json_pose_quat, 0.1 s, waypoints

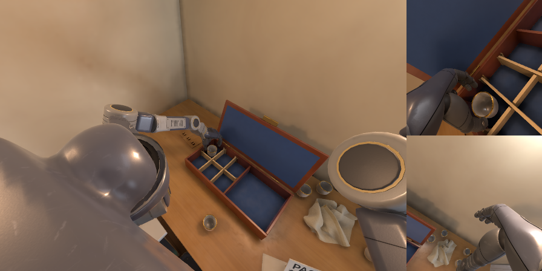R 558 -80 1441, 0 0 -100, 100 0 0, 96, tips 15 -12 123, 21 106 124, 4 106 125, -13 107 122, -28 104 102. L 518 418 870, 0 0 -100, -94 34 0, 64, tips 15 -8 125, 24 -86 126, 6 -89 126, -10 -41 66, -21 -39 60. Base. Head 45 47. Camera 90 59 1561, 48 48 -74, 71 -70 0
{"right": {"position": [0.558, -0.080, 1.441], "rotation": [0.000, 0.707, 0.707, -0.002], "gripper": 0.096, "thumb": [0.015, -0.012, 0.123], "index": [0.021, 0.106, 0.124], "middle": [0.004, 0.106, 0.125], "ring": [-0.013, 0.107, 0.122], "little": [-0.028, 0.104, 0.102]}, "left": {"position": [0.518, 0.418, 0.870], "rotation": [0.001, -0.575, 0.818, 0.001], "gripper": 0.064, "thumb": [0.015, -0.008, 0.125], "index": [0.024, -0.086, 0.126], "middle": [0.006, -0.089, 0.126], "ring": [-0.010, -0.041, 0.066], "little": [-0.021, -0.039, 0.060]}, "base": [0.000, 0.000, 0.000], "head": [0.789, 0.825]}

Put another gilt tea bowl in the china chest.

{"right": {"rotation": [0.000, 0.707, 0.707, -0.001]}, "left": {"position": [0.504, 0.409, 0.886], "rotation": [-0.003, -0.576, 0.817, 0.001], "gripper": 0.065, "middle": [0.006, -0.087, 0.125], "ring": [-0.010, -0.041, 0.065], "little": [-0.021, -0.039, 0.059]}, "head": [0.774, 0.822]}
